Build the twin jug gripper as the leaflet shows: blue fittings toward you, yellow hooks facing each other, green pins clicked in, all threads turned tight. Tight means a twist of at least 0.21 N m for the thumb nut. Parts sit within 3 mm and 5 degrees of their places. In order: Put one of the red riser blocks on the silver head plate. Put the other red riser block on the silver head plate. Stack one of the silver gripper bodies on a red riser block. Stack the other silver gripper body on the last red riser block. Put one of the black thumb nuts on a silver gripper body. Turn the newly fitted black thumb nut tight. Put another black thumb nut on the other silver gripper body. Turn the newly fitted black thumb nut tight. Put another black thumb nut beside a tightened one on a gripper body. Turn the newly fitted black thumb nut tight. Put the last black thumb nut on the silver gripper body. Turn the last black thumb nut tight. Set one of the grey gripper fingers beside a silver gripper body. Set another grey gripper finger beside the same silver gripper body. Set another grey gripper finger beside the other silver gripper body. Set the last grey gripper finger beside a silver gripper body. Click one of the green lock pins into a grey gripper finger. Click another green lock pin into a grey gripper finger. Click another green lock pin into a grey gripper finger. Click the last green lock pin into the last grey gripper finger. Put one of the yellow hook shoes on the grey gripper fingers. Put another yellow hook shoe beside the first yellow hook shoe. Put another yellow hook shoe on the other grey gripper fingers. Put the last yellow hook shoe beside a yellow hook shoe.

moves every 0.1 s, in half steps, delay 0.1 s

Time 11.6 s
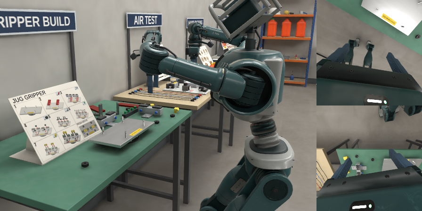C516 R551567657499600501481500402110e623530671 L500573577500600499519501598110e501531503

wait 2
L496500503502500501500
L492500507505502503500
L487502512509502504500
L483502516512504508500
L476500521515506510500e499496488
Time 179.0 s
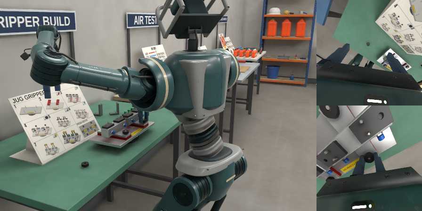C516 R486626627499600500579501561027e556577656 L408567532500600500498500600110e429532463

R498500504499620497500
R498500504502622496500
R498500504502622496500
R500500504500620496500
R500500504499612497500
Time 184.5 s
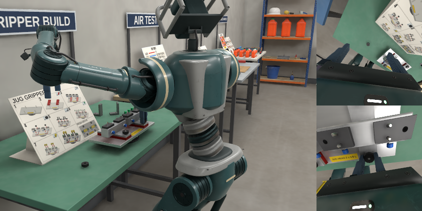C516 R486626627500600500544500590027e556575657 L408567532500600500498500600110e429532463

R498500504501612498500
R498500504501614498500e499508497
R498500504499614497500
R498500504499606497500
R500500500501570498500
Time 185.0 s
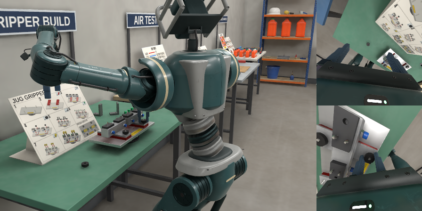C516 R486626628500600500599500512029e556578656 L408567532500600500498500600110e429532463

hold
R498500499500506500500
hold
R498500499500508500500
R498500499500540500500
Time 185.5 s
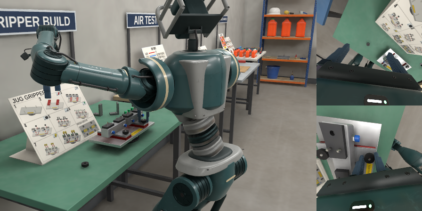C516 R486626628500600500600500490029e556579655 L408567532500600500498500600110e429532463

R498500499500568500500
R498500499500554500500
hold
hold
hold
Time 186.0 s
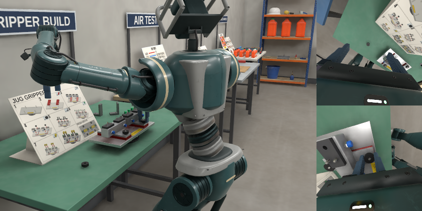C516 R486626628500600500590500457027e556581655 L408567532500600500498500600110e429532463

R497500501500500500513
hold
hold
hold
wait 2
R502486501
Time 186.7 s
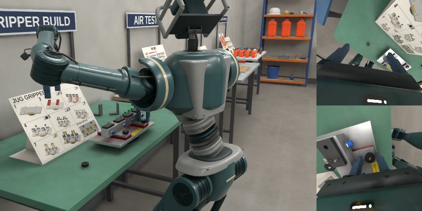C516 R485626628500600500590500457040e556581655 L408567532500600500498500600110e429532463

R502468501500498500500
R500446500500486500500
R500434500500472500500e491454513
R500436500500454500500e490442515
R500444500499442502500e493438514
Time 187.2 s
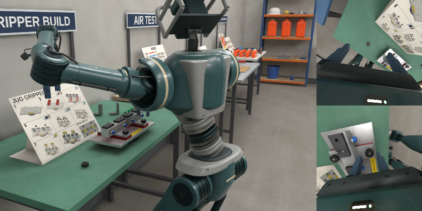C516 R486616628500600500594500466040e554575656 L408567532500600500498500600110e429532463

R501456498499438502500e497450510
R500466500500440500500e499466506
R500476500500448500500e496478503
R500480500500456500500
R500484500500464500500
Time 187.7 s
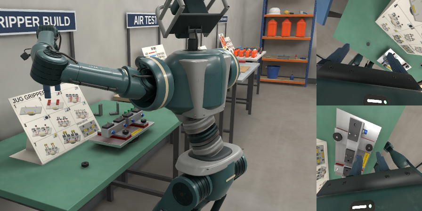C516 R486606628500600500599500514040e553564659 L408567532500600500498500600110e429531463

R500488500500472500500
R500494500500480500500
R500496500499488502500
hold
R500500500
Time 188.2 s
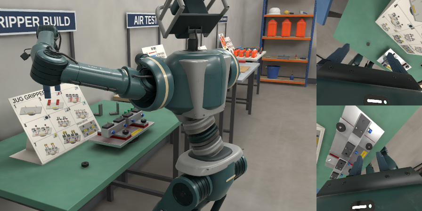C516 R486602628500600500591500541040e553562659 L408567532500600500498500600110e429532463

hold
hold
B500499502
B500497509
B501493518
B502489528
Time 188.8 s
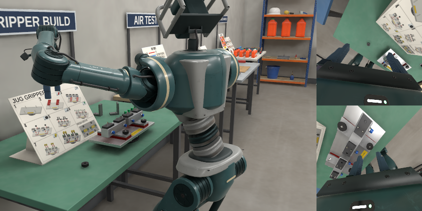C516 R485602627499600500590501543040e553562660 L408567531500600500497500600110e430532462

B502486537
B502483546
B503480553
B504477560
B504474567
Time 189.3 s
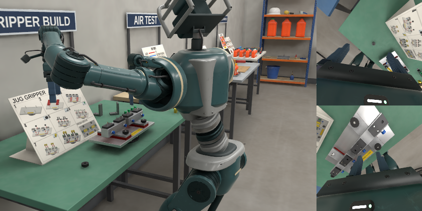C516 R475602624499600500582501557040e539562666 L415567517500600500481500598110e447532453

B505472573
B505471577
B505470579
B505470581
B506469582
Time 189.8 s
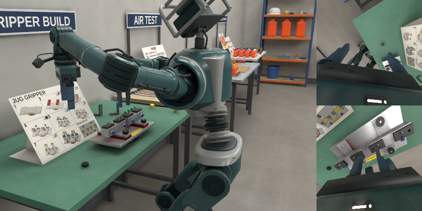C516 R461602616500600500563501577040e511562674 L433567496500600500454500589110e480532444

B506469582
B506469581
B505471578
B505472574
B504474569
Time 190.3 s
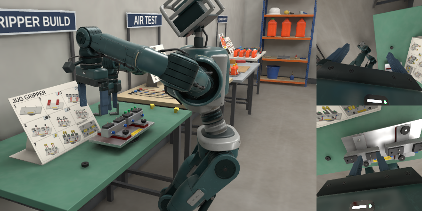C516 R449602603500600500538501593040e479562673 L458567480500600500430500572110e518532444

B504476564
B503479557
B503482549
B502485541
B502488532
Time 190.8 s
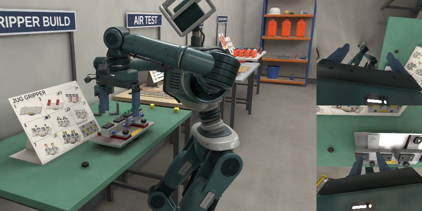C516 R443602591500600500517501599040e456562665 L478567473500600500416500555110e545532451

B501491523
B500495513
hold
hold
hold
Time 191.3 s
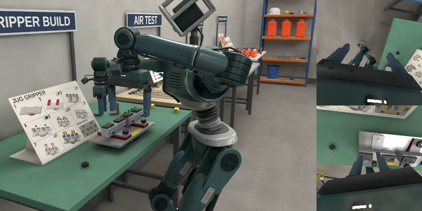C516 R442602588500600499511501599040e449562662 L483567472500600500413500550110e554532455

hold
hold
R497502487500488500508
R496506473500474500500
R490514453500456500500
R487522437499442502500
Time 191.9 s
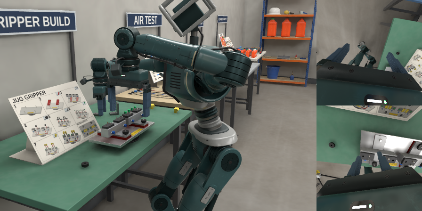C516 R441603585500600500502500600048e449562659 L483567472500600500413500550110e554532455

R485528428497432501500
R487532424497426501500
R486534421497426501500
R486536421499426502500
R484538420499424502500
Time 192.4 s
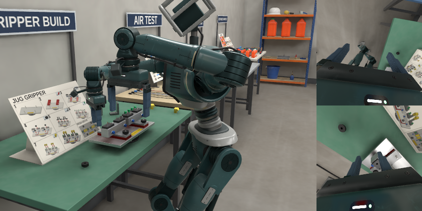C516 R438609569500600500449500586048e446564641 L483567472500600500413500550110e554531455

R484540420497424501500
R486544421497426501500
R485546423497428501500
R487548428497434501500
R488548438497442501500
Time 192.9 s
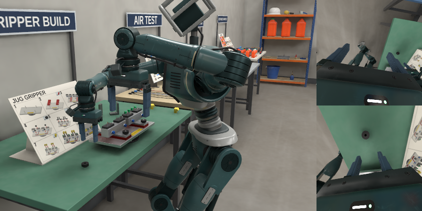C516 R433621546500600500404500528048e450566619 L483567472500600500413500550110e554531455

R492548453497456501500
R492542467497468501500
R496532480499482502500
R498522490499492502500
hold
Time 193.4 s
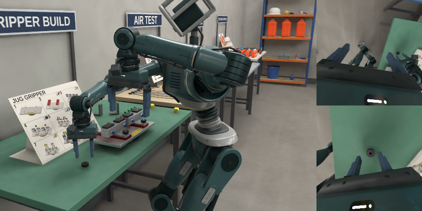C516 R431632534500600500400500491048e456569605 L483567472500600500413500550110e554532455

hold
hold
R500500500
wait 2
R498508508
R496518512
R495526511
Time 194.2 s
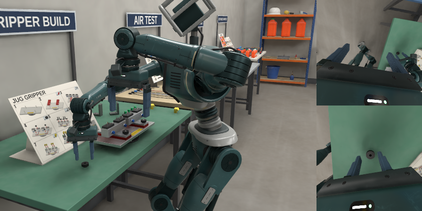C516 R431634535500600500400500490048e456570605 L483567472500600500413500550110e554532455

R497530505
R499526502
R500520500
R500514500
R500510500
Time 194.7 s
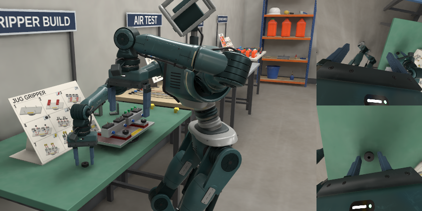C516 R430641536500600500400500490048e457573606 L483567472500600500413500550110e554532455

hold
hold
R500500500500500500460
R500500500500500500460
R500500500500500500460
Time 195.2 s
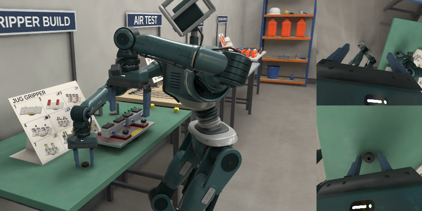C516 R430642536500600500400500490048e457574605 L483567472500600500413500550110e554532455

R500500500500500500462
hold
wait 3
R499484502500498500500
R496468507500494500500
R487454527500474500500
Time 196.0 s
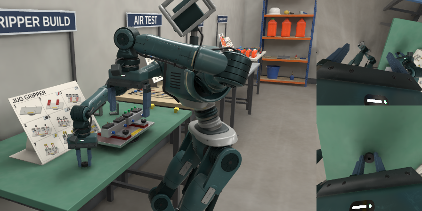C516 R430642536500600500400500490028e457574606 L483567472500600500413500550110e554532455

R476452548498454499500
R473454563497440501500
R477462569499432502500
R483468570500430500500
R487472572500430500500
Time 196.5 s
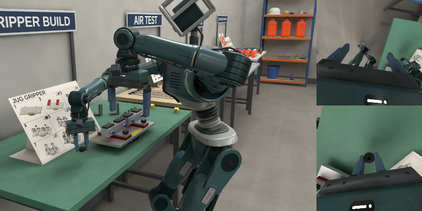C516 R425630547499600499411499455028e450568621 L483567472500600500413500550110e554532455

R492474570500430500500
R496478570500430500500
R501480570500430500500
R505482570500430500500
R511482568500430500500
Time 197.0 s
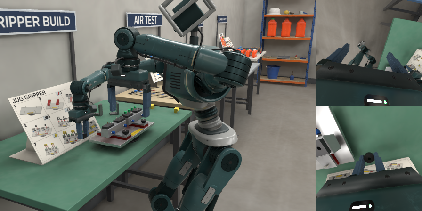C516 R423623567499600499462499408028e446563640 L483567472500600500413500550110e554532455

R515484568500430500500
R521486566500432500500
R524490564500434500500
R525492557500440500500
R524496550500450500500
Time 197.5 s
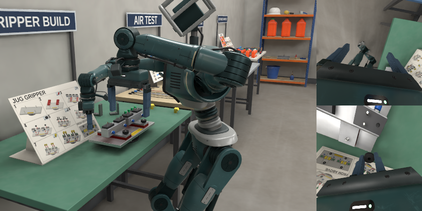C516 R427619585500600499524500403028e448561658 L483567472500600500413500550110e554532455

R522500540500460500500
R519502530500468500500
R513504518501478498500
R508506511501488498500
R504506504
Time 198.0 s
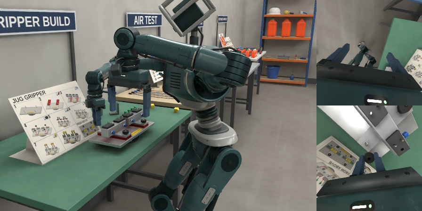C516 R433619595500600500556500417028e451560669 L483567472500600500413500550110e554532455

hold
R500500500
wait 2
R512500508499500502500
R523504516501500503500
R524508519
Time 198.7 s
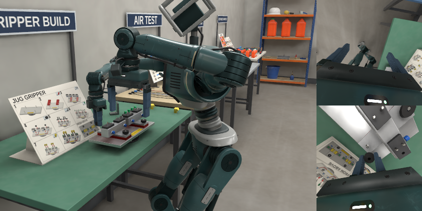C516 R434620596500600500558500418028e452560670 L483567472500600500413500550110e554532455

R518512513
R510514507
R504512502
R499512502
R500514500
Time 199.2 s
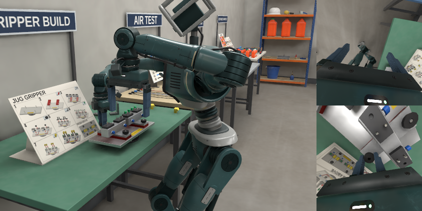C516 R438622599499600500558501418028e453561673 L483567472500600500413500550110e554532455

R500514500
R500512500
R500508500
hold
hold
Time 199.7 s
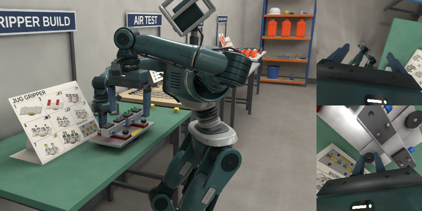C516 R438625599499600500558501418028e453563673 L483567472500600500413500550110e554532455

R499502502502548501500
R499502502503596499500
R499502502503616499500
R499502502503618499500
R499502502503618499500e501502503
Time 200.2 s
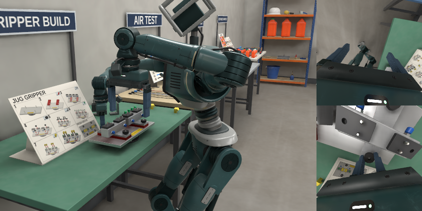C516 R438625599500600501507501400027e454564673 L483567472500600500413500550110e554532455

R499502502503618499500
R499502502503618499500
R499502502504618497500
R499502502504618497500
R499502502502618496500
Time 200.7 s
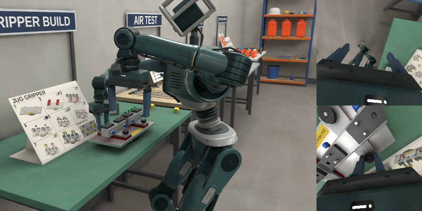C516 R438625599500600500415500447027e454566673 L483567472500600500413500550110e554532455

R499502502502616496500
R499502502502616496500
R499502502502618496500
R499502502502618496500
R498502504502618496500
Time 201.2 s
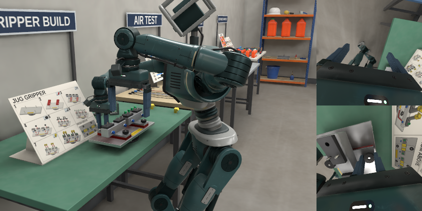C516 R438625599500600499413500550027e455569673 L483567472500600500413500550110e554532455

R498502504501618498500
R498502504501618498500
R498502504503618499500e502506501
R498502504504618497500
R498502504502618496500
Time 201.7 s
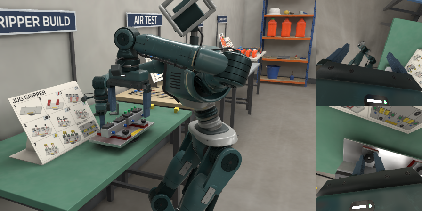C516 R439625599499600498503502600027e456572674 L483567472500600500413500550110e554532455

R498502504504618497500
R498502504504618497500
R498502504504618497500
R498502504504610497500
R498502504503570499500
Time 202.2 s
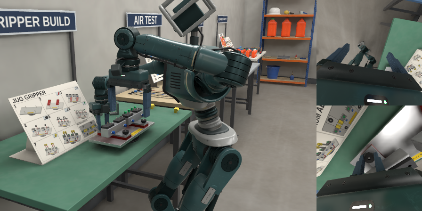C516 R439626599499600498584502554027e457576673 L483567472500600500413500550110e554532455

R498502504501528498500
hold
hold
R498502504501450498511
R498500504501402498500
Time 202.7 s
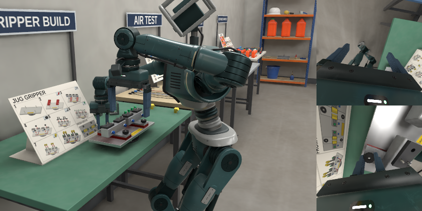C516 R438626599498600498599502514027e457577673 L483567472500600500413500550110e554532455

R499498502500382500500e495480502
R500498500499380502500
R500498500499380502500
R500500500500380500500
R501498498500382500500
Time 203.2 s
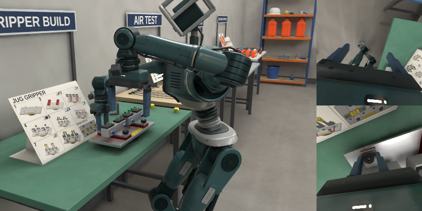C516 R438626599499600499541501591038e456573673 L483567472500600500413500550110e554531455

R501500498497382501500
R500498500497380501500e496482503
R500500500499380502500
R500500500499380502500
R500500500497380501500
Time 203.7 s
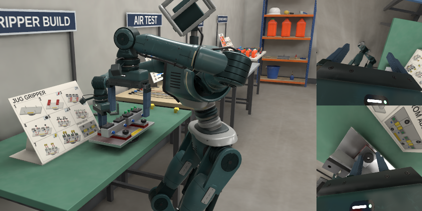C516 R438625599500600500447500585038e455569673 L483567472500600500413500550110e554531455

R500500500497382501500
R500500500497382501500
R500500500499382502500
R500500500499382502500e496482500
R500500500500380500500
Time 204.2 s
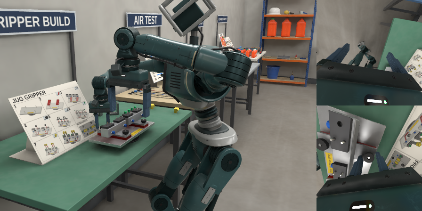C516 R438625599499600499402499481038e455567673 L483567472500600500413500550110e554531455

R500498500498380499500
R500500500497380501500
R500500500497382501500
R500500500499382502500
R500500500499380502500
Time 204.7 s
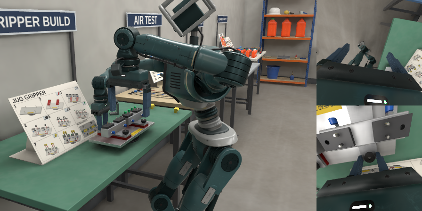C516 R438625599500600499462499407038e454564673 L483567472500600500413500550110e554532455

R500500500497380501500
R500500500497382501500e498488499
R500500500499382502500
R500500500499396502462
R500500500500478500500
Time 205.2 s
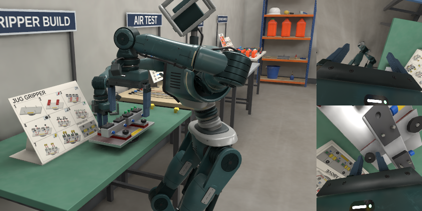C516 R438625599500600499565500424038e454562673 L483567472500600500413500550110e554531455

R500500500501566498500
R497500501503612499500
R497500501503622499500
R497500501503624499500
R497500501503622499500e500502500
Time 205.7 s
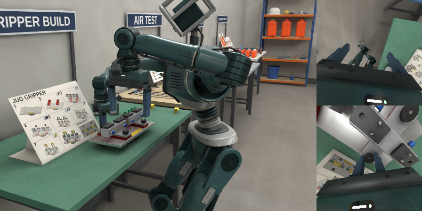C516 R439625599500600499545500411027e454564673 L483567472500600500413500550110e554531455

R496500503503622499500
R496500503503622499500
R496500503504624497500
R498500504504624497500
R498500504504622497500
